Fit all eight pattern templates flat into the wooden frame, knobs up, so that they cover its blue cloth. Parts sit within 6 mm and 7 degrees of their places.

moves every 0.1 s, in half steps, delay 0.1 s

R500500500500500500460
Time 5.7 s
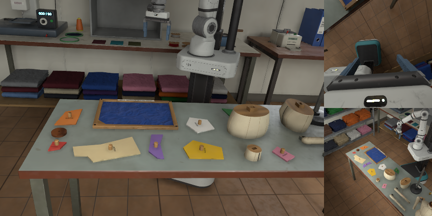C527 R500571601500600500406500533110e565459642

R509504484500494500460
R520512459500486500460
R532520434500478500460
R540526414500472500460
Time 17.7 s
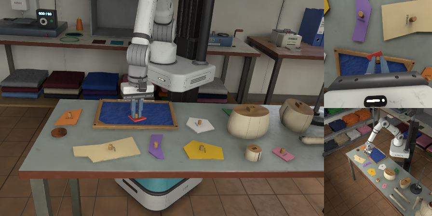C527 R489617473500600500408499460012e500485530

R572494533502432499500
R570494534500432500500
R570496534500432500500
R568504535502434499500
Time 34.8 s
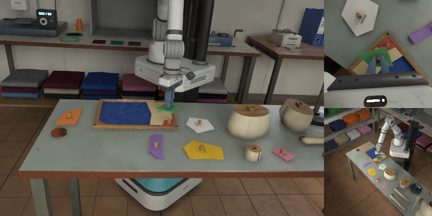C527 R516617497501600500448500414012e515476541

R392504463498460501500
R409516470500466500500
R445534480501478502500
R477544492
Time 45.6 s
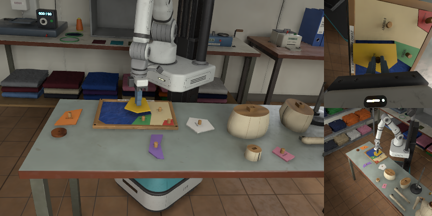C527 R486624512500600500533500405013e495477541

R498522501
R501514502
R507506503
R512502504
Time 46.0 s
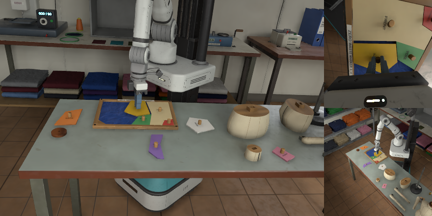C527 R486629512500600500533500405013e493480537

R509502503
R503504501
hold
hold
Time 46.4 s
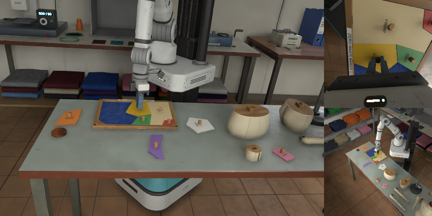C527 R487630513500600500533500405013e494481536

hold
R500502500500500500517
hold
hold
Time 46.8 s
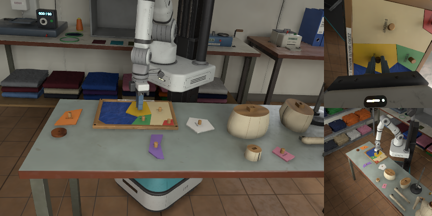C527 R487630513500600500533500406020e494481536

hold
hold
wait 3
R506468498500502500500
R520440494500508500500
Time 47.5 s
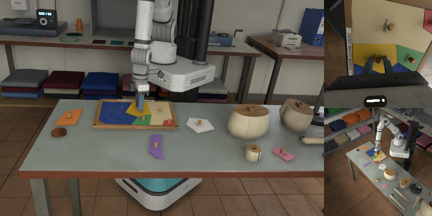C527 R487630513500600500533500405030e494481536

R558442482500526500500
R595462468500544500500
R612476459500554500500
R615478459500556500500
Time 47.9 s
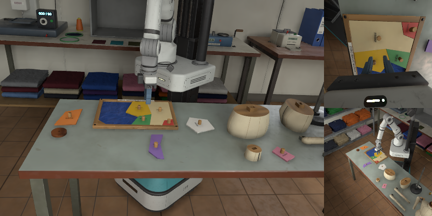C527 R499619509500600500515500401030e504474544

R615480459500556500500
R617482458499556498500
R618482460499556498500
R616482461501556497500
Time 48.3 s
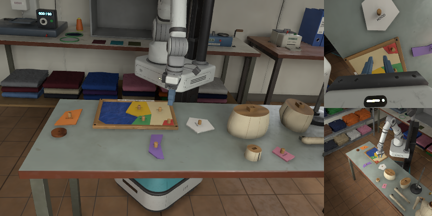C527 R524614500499600500473499404030e518474545

R611490460501552497500
R600502462499548498500
R566526476500532500500
R529544490500514500500
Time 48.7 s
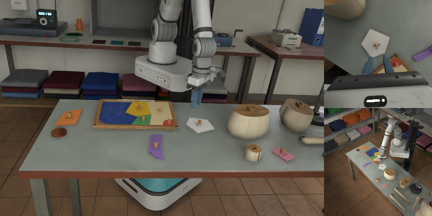C527 R548612491500600500439500421030e530477542

R507534495
hold
hold
hold
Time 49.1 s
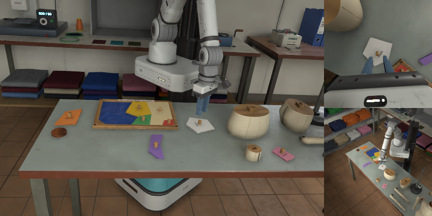C527 R552618490499600500434500425030e534481538

R501520502
R502536503
R501542502
R501538502
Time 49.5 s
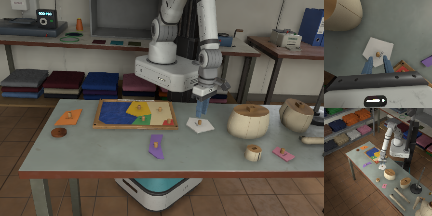C527 R552624490500600500434500425030e535485534

R500534500
R500528500
R500518500
hold
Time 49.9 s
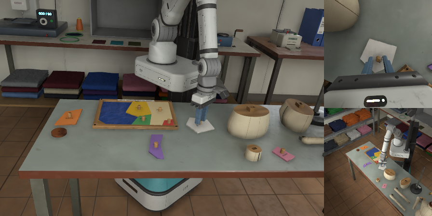C527 R552630490500600500434500425030e537488531

hold
R500498500500500500470
hold
hold
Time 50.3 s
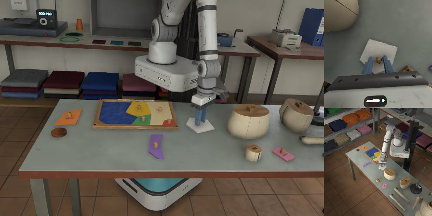C527 R552631490500600500434500425030e537489530

hold
hold
hold
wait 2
R493470500500504500500
